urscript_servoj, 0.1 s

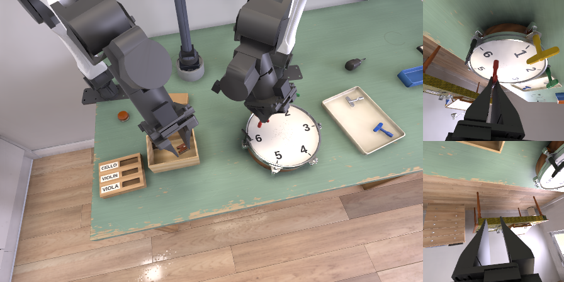R joints 40 11 80 48 94 6, 408 -22 207, 55 36 -75, -53 85 1, 26. L joints 36 -3 106 72 122 82, 313 185 130, 37 39 -84, -74 68 -1, 6. Camera 596 39 612, -44 1 -90, 11 99 -4
servoj([0.6932, 0.1977, 1.3898, 0.8372, 1.6486, 0.1080]) # right
rq_move(168) # right
servoj([0.6208, -0.0512, 1.8509, 1.2561, 2.1322, 1.4274]) # left
rq_move(236) # left

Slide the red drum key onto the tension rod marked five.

servoj([0.6208, -0.0512, 1.8508, 1.2572, 2.1321, 1.4141]) # left
rq_move(255) # left
